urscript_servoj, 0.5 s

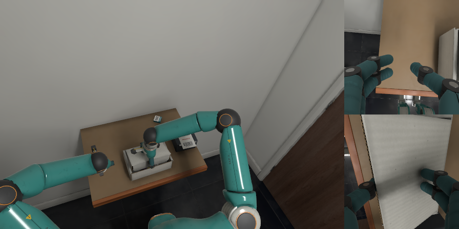R joints 137 46 -115 105 107 -56 76, 493 -60 107, 19 1 -98, 98 0 19, 60, tips 0 -40 146, 12 37 147, -12 37 147. L joints 148 63 -128 124 -94 50 -3, 490 159 140, 42 0 -91, 2 -100 1, 26, tips 0 22 145, 12 -21 147, -12 -21 146. Torso joints 443. Base. Camera -46 134 1067, 59 -32 -74, -38 -92 10
servoj([2.3869, 0.8104, -2.0122, 1.8261, 1.8658, -0.9770, 1.3209]) # right
rq_move(134) # right
set_thumb([0.000, -0.040, 0.146]) # right
set_index([0.012, 0.037, 0.147]) # right
set_middle([-0.012, 0.037, 0.147]) # right
servoj([2.5782, 1.1065, -2.2305, 2.1604, -1.6362, 0.8649, -0.0539]) # left
rq_move(203) # left
set_thumb([0.000, 0.022, 0.145]) # left
set_index([0.012, -0.021, 0.147]) # left
set_middle([-0.012, -0.021, 0.146]) # left
set_torso([0.443])
set_base([0.000, 0.000, 0.0000])

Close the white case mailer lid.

servoj([2.2969, 0.7906, -1.9485, 1.6923, 2.0543, -1.1043, 1.1334]) # right
rq_move(102) # right
set_thumb([0.000, -0.048, 0.145]) # right
set_index([0.012, 0.048, 0.147]) # right
set_middle([-0.012, 0.048, 0.146]) # right
servoj([2.5619, 1.1181, -2.2110, 2.1372, -1.5874, 0.8851, -0.1127]) # left
rq_move(200) # left
set_thumb([0.000, 0.023, 0.145]) # left
set_index([0.012, -0.022, 0.147]) # left
set_middle([-0.012, -0.022, 0.146]) # left
